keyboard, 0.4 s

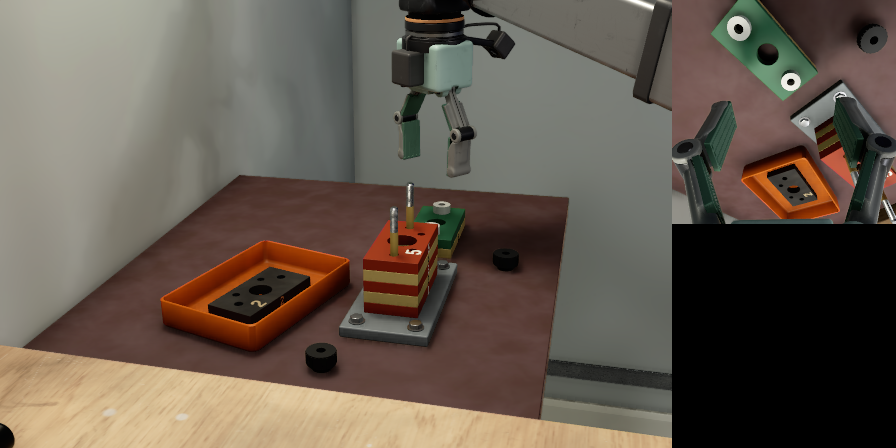R 102 291 937, 0 100 0, 55 0 -84, 75. Base. Camera 399, -1 36 93, 100 3 0

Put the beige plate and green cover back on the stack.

> d5 f36 w18 q27
